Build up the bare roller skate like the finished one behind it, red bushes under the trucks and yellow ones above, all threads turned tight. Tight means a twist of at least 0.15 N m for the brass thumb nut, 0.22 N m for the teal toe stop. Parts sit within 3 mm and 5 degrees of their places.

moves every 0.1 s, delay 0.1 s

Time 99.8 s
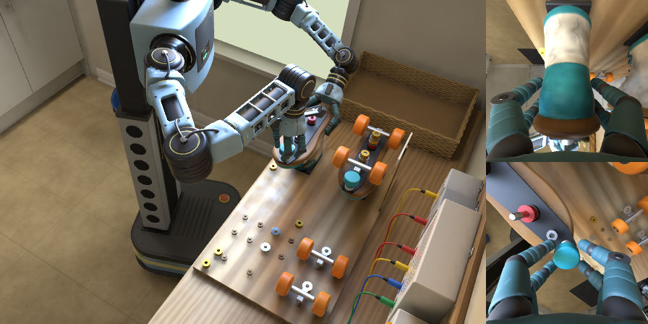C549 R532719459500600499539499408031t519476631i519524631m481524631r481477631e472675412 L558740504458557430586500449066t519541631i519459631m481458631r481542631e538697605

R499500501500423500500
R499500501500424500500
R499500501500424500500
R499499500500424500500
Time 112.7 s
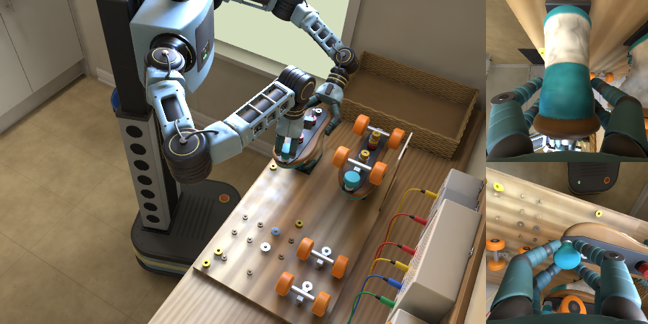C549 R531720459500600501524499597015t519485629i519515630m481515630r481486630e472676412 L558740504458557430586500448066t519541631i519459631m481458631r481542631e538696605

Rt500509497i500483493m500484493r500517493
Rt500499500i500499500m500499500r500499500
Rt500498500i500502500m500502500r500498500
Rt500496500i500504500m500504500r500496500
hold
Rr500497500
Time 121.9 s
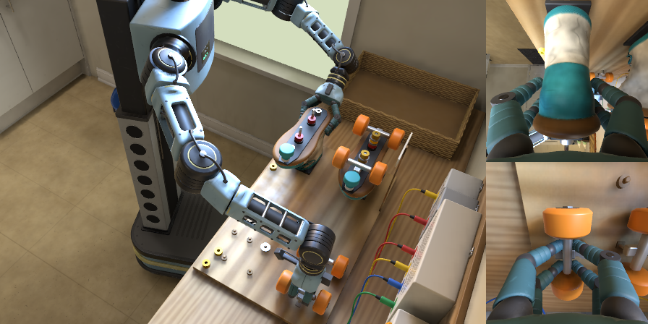C549 R542765380500600500550500586007t518489630i519512631m481512631r481489631e476687414 L558740504458557430586500449066t519541631i519459631m481458631r481542631e538696605

R502433526500473500500
R503435537500466500500
R504439544500463500500
R505445550500459500500
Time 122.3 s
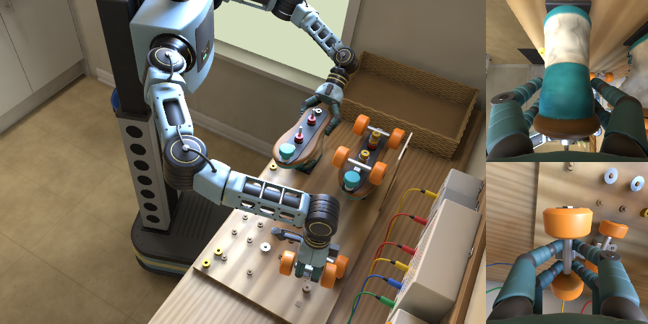C549 R543743387500600500525500597007t518489630i519512631m481512631r481489631e469679411 L558740504458557430586500449066t519541631i519459631m481458631r481542631e538696605

R505450553501457501500
R505454556501455501500
R506458558501454501500
R506462559501453500500e513490502
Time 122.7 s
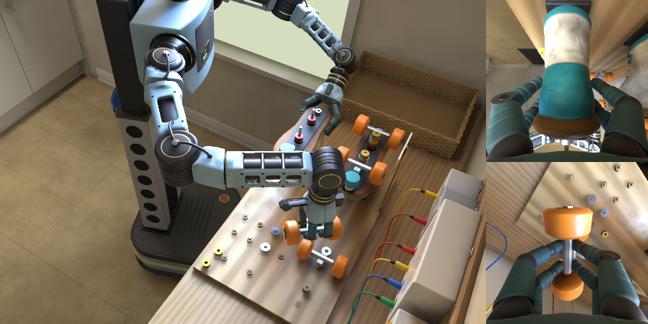C549 R544728401500600499483501599007t518489630i519512631m481512631r481489631e468676410 L558740504458557430586500449066t519541631i519459631m481458631r481542631e538696605

R506465560501452500500
R506467561500451500500
R506469562500450501500
R506471563500450501500
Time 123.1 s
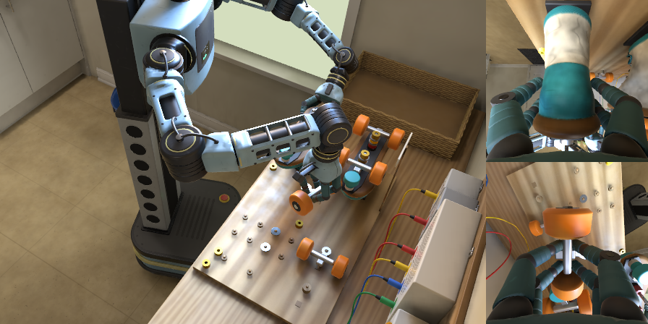C549 R547714423500600500429501570007t518489630i519512631m481512631r481489631e472673411 L558740504458557430586500449066t519541631i519459631m481458631r481542631e538696605

R506473563501451501500
R507475564501451500500
R507477565501452500500
R507479566501452500500e534486520
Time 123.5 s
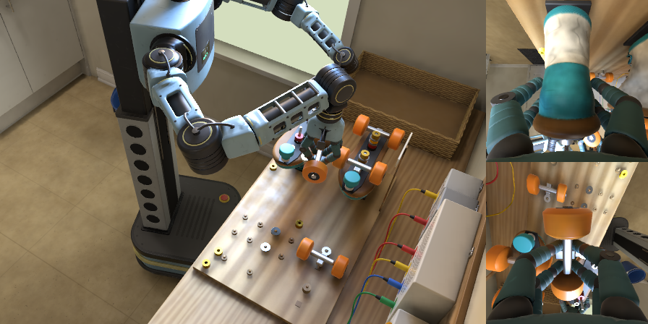C549 R549705444500600500402500520007t518489630i519512631m481512631r481489631e481671415 L558740504458557430586500449066t519541631i519459631m481458631r481542631e538696605

R507481567501454500500e533477523
R506484568500455500500e534475527
R506487570500456500500t501523487m499462473e535481531
R507492572501458500500
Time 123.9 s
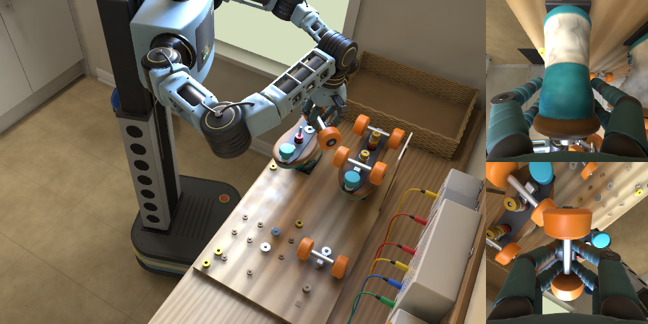C549 R552699463500600500404500472007t518489630i519512631m481512631r481489631e493665422 L558740504458557430586500449066t519541631i519459631m481458631r481542631e538696605

R508499573501461500500
R507510570501465500500
R506521563501469499500
R503528544501477499500
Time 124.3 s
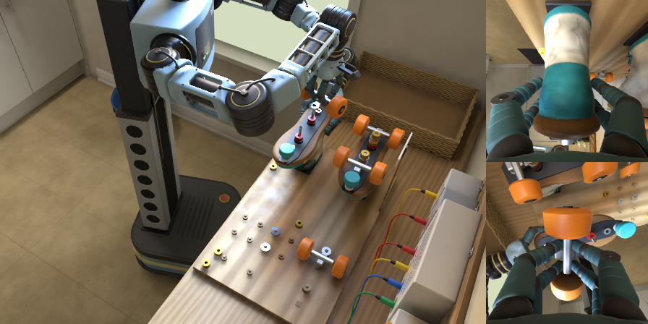C549 R555698490499600499432499427007t519489630i519512631m481512631r481489631e505662435 L558740504458557430586500449066t519541631i519459631m481458631r481542631e538696605

R502529525501485499500
R500523509501492500500
R499515503t499522488i500464474
hold
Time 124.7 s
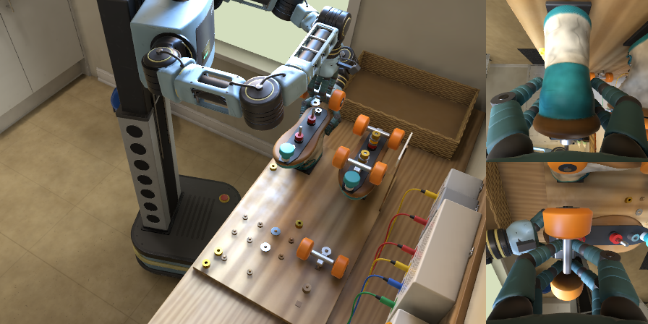C549 R556706501500600500449500414007t519489630i519512631m481512631r481489631e510666442 L558740504458557430586500449066t519541631i519459631m481458631r481542631e538696605

R499502500
hold
hold
hold
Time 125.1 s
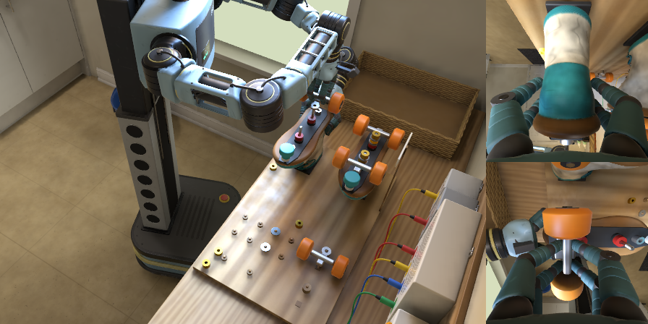C549 R556709502500600500451500413007t519489630i519512631m481512631r481489631e510667441 L558740504458557430586500449066t519541631i519459631m481458631r481542631e538696605

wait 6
R498499499
hold
hold
hold
